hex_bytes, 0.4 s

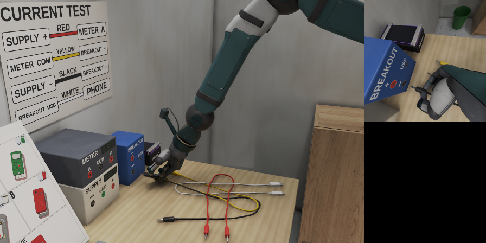R -92 481 880, -77 56 -31, 26 71 65, 1, tips 17 34 106, 18 56 109, 6 45 63. Base. Camera 1330, 0 33 94, 100 0 0

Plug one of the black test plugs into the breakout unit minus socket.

85A80883D80180F802FFF7F379D84B7E085B84F80080C7F4800800800
